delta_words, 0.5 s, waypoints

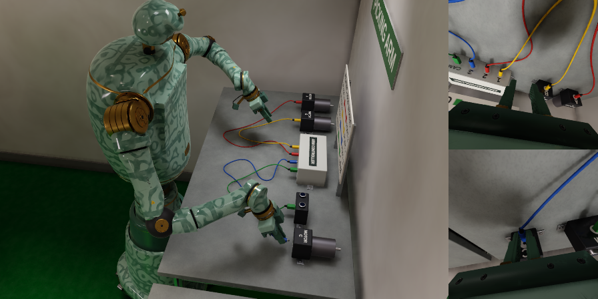R 176 1083 905, 47 88 -9, 17 1 99, 12. L 178 995 1488, 56 82 -3, 4 1 100, 30. Base. Camera 1932, -1 62 79, 100 1 0

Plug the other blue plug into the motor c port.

R right 19 down 1 near 7 tipaway 0 close 12 L right 0 B500500500
